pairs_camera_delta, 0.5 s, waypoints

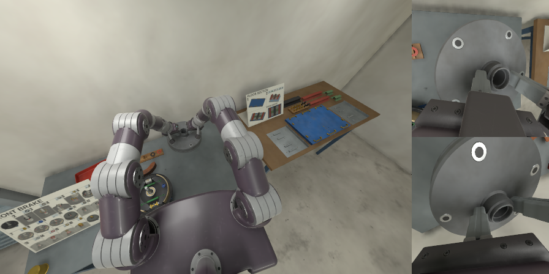R -108 -39 930, -42 34 84, -87 9 -48, 0. L -190 -25 918, 26 20 95, 94 -29 -19, 0. Base. Camera 990, 0 -59 -81

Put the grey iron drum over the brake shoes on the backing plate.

R: position x=-8 y=-8 z=-10 rotation rx=+0.4 ry=-1.9 rz=+1.1 grip=+1 | L: position x=+7 y=-7 z=-8 rotation rx=+1.1 ry=+1.8 rz=-0.3 | base forward=-20 left=+0 turn_left=+3.1
